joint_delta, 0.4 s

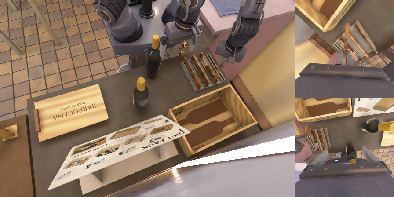R joints -40 21 -4 99 -15 73 43, 375 -34 1124, 0 0 -100, 0 -100 0, 110. L joints -1 25 2 115 -36 46 -17, 405 222 962, 1 6 -100, -72 -69 -5, 8. Torso joints 568. Base. Camera 721 -296 1625, -36 17 -92, 34 94 4

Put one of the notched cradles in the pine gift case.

L475542550433489554383492 B500500500
